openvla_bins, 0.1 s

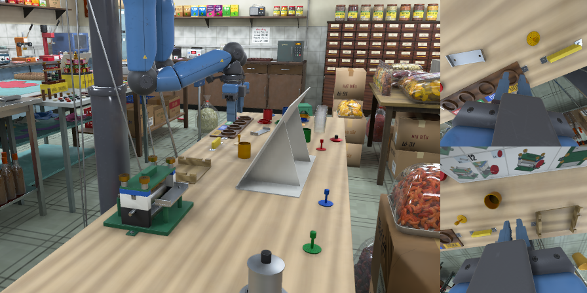R 42 -104 1384, -1 96 29, -27 28 -92, 14. L 74 -160 1708, -1 96 27, -82 14 -55, 22. Base. Camera 1273, 1 -96 -28

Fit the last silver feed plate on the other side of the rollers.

128 128 128 128 128 128 38 139 130 139 128 115 124 59 128 128 128
